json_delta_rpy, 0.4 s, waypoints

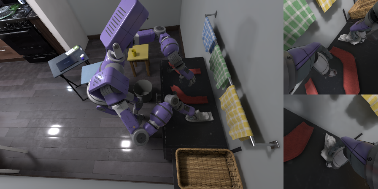R 524 -215 820, 10 -3 -99, 95 -30 11, 24, tips 15 28 124, 21 67 125, 4 67 125, -13 67 121. L 517 -11 921, 0 0 -100, -88 48 0, 45, tips 15 -17 125, 21 -76 125, 4 -77 125, -13 -77 122. Base. Camera 338 -596 1750, -14 52 -84, 99 3 -15

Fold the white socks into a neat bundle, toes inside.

{"right": {"position": {"x": 3.2, "y": -0.9, "z": -2.9}, "rotation": {"roll": 0.0, "pitch": 0.4, "yaw": 0.0}, "grip": 0.12, "thumb": {"thumb_x": 0.1, "thumb_y": 6.4, "thumb_z": 0.0}, "index": {"index_x": 0.0, "index_y": -7.7, "index_z": 0.1}, "middle": {"middle_x": 0.0, "middle_y": -6.3, "middle_z": 0.0}, "ring": {"ring_x": 0.0, "ring_y": -8.0, "ring_z": 0.0}}, "left": {"position": {"x": 0.3, "y": -0.1, "z": 0.0}, "rotation": {"roll": 0.1, "pitch": 0.3, "yaw": 0.5}, "thumb": {"thumb_x": 0.1, "thumb_y": 0.2, "thumb_z": 0.0}, "index": {"index_x": 0.0, "index_y": -0.1, "index_z": 0.0}, "middle": {"middle_x": 0.0, "middle_y": -0.1, "middle_z": 0.0}, "ring": {"ring_x": 0.0, "ring_y": -0.1, "ring_z": 0.0}}, "base": {"forward": 0.1, "left": 0.3, "turn_left": 0.0}}
